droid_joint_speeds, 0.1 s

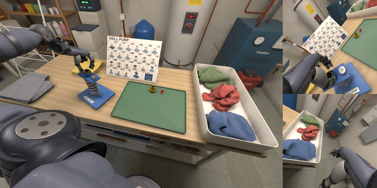R joints -21 123 22 116 89 -46 49, 516 -325 274, 0 0 -100, 100 0 0, 96, tips 15 -12 123, 21 106 124, 4 106 125, -13 107 122, -28 104 102. L joints 64 117 -66 106 107 -51 -10, 357 585 237, -1 1 -100, -100 -3 1, 33, tips 15 -22 124, 24 -71 125, 7 -71 125, -10 -40 66, -22 -40 59. Torso joints 715. Base. Head 36 47. Camera 115 47 586, 55 40 -73, 59 -81 0

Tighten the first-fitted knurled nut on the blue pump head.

[-0.01, 0.01, 0.00, 0.00, 0.00, 0.00, 0.00, 0.00, 0.000, 0.000, 0.000, 0.000, 0.000, 0.000, 0.000, 0.000, 0.000, 0.000, 0.000, 0.000, 0.000, 0.000, 0.000, -0.23, 0.11, 0.13, 0.42, -0.54, 0.19, 1.06, 0.66, 0.000, 0.000, 0.000, 0.000, 0.000, 0.000, 0.000, 0.000, 0.000, 0.000, 0.000, 0.000, 0.000, 0.000, 0.000, 0.000, 0.000, 0.000, 0.00, 0.00, 0.00]
